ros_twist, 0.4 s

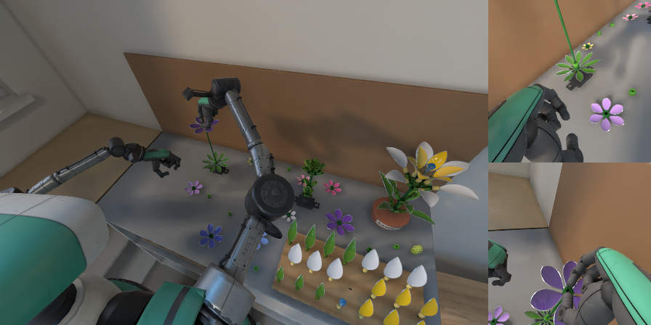R 661 -43 257, -18 25 -95, 80 60 0, 3, tips 18 33 107, 19 58 109, 6 45 65, -10 42 57, -22 42 52. L 559 106 82, -19 -26 -95, -81 59 0, 11, tips 17 -28 106, 18 -65 108, 6 -44 74, -10 -40 66, -22 -39 60. Base. Camera 101 -352 761, 61 20 -76, 19 -98 -10

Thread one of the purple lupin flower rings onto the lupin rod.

right_twist: {linear: {x: 0.001, y: -0.001, z: -0.154}, angular: {x: 0.00, y: 0.00, z: 0.00}}
right_gripper: {position: 0.000}
right_thumb: {thumb_x: 0.000, thumb_y: 0.000, thumb_z: 0.000}
right_index: {index_x: 0.000, index_y: 0.000, index_z: 0.000}
right_middle: {middle_x: 0.000, middle_y: 0.000, middle_z: 0.000}
right_ring: {ring_x: 0.000, ring_y: 0.000, ring_z: 0.000}
right_little: {little_x: 0.000, little_y: 0.000, little_z: 0.000}
left_twist: {linear: {x: -0.170, y: -0.161, z: -0.022}, angular: {x: -0.01, y: 0.00, z: -0.33}}
left_gripper: {position: 0.011}
left_thumb: {thumb_x: 0.000, thumb_y: 0.000, thumb_z: 0.000}
left_index: {index_x: 0.000, index_y: 0.000, index_z: 0.000}
left_middle: {middle_x: 0.000, middle_y: 0.000, middle_z: 0.000}
left_ring: {ring_x: 0.000, ring_y: 0.000, ring_z: 0.000}
left_little: {little_x: 0.000, little_y: 0.000, little_z: 0.000}
cmd_vel: {linear: {x: 0.000, y: 0.000}, angular: {z: 0.000}}
